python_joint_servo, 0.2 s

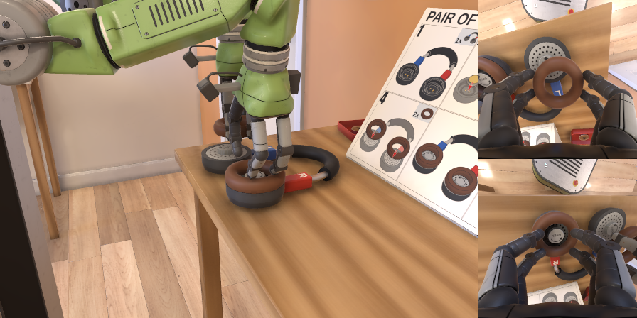R joints -7 -27 71 63 69 -141 -47, 422 -93 71, -9 23 -97, -39 89 24, 40, tips 18 -28 146, 18 28 147, -18 28 147, -18 -28 147. L joints -25 -41 85 60 47 -131 -11, 389 60 76, 1 1 -100, -12 99 1, 74, tips 19 47 147, 18 -43 146, -18 -44 147, -18 46 146. Torso joints 725. Base. Camera 426 -704 317, -5 93 -38, 100 4 -3
right.servo_j([-0.130, -0.475, 1.231, 1.097, 1.202, -2.454, -0.823])
right.gripper.move(0.040)
right.move_thumb(0.018, -0.028, 0.146)
right.move_index(0.018, 0.028, 0.147)
right.move_middle(-0.018, 0.028, 0.147)
right.move_ring(-0.018, -0.028, 0.147)
left.servo_j([-0.428, -0.712, 1.478, 1.051, 0.820, -2.285, -0.191])
left.gripper.move(0.074)
left.move_thumb(0.019, 0.047, 0.147)
left.move_index(0.018, -0.043, 0.146)
left.move_middle(-0.018, -0.044, 0.147)
left.move_ring(-0.018, 0.046, 0.146)
torso.move(0.725)
base.move(0.000, 0.000, 0.000)

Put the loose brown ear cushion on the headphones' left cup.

right.servo_j([-0.124, -0.469, 1.213, 1.092, 1.204, -2.442, -0.837])
right.gripper.move(0.046)
right.move_thumb(0.018, -0.034, 0.148)
right.move_index(0.018, 0.029, 0.146)
right.move_middle(-0.018, 0.029, 0.147)
right.move_ring(-0.018, -0.032, 0.148)
left.servo_j([-0.496, -0.756, 1.479, 1.073, 0.806, -2.256, -0.140])
left.gripper.move(0.058)
left.move_thumb(0.019, 0.045, 0.147)
left.move_index(0.018, -0.039, 0.146)
left.move_middle(-0.018, -0.039, 0.146)
left.move_ring(-0.018, 0.040, 0.146)
